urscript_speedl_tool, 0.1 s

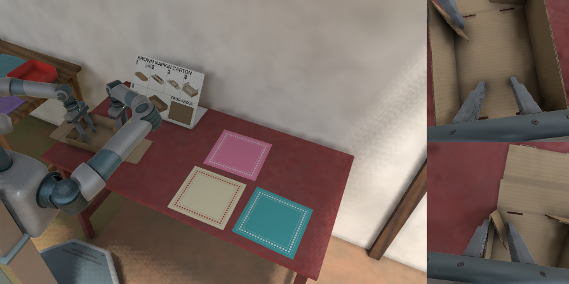R -442 1326 1424, 0 100 -1, -36 0 -93, 39. L -612 1340 1397, 32 94 -12, -36 0 -93, 55. Base. Camera 2158, 1 70 71, 100 -2 0

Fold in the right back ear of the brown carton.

speedl(in_tool([-0.023, 0.009, -0.002, 0.00, 0.00, 0.00]), a=5) # right
rq_move(179) # right
speedl(in_tool([0.000, 0.000, 0.000, 0.00, 0.00, 0.00]), a=5) # left
rq_move(145) # left
set_base([0.000, 0.000, 0.00])
